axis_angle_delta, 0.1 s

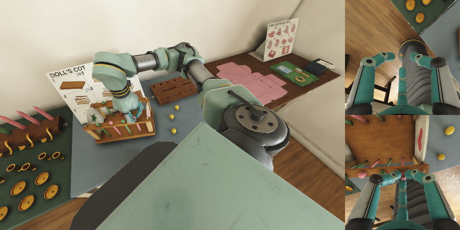R 403 -140 185, 2 -1 -100, -94 -34 -1, 9, tips 0 -11 146, 12 7 146, -10 7 146. L 339 368 321, 0 0 -100, 81 -58 0, 38, tips 0 27 146, 24 -14 147, -23 -14 147. Base. Head -46 54. Camera 76 -51 608, 40 -42 -81, -72 -70 0

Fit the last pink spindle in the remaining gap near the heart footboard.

right position: 0.0 0.1 -1.3; gripper: 0.0; thumb: 0.1 1.0 -0.5; index: -1.4 -0.7 -0.8; middle: 1.4 -0.7 -0.8
left position: 0.0 0.0 0.0; gripper: 3.9; thumb: 0.0 0.0 0.0; index: 0.0 0.0 0.0; middle: 0.0 0.0 0.0
base: 0.0 0.0 0.0
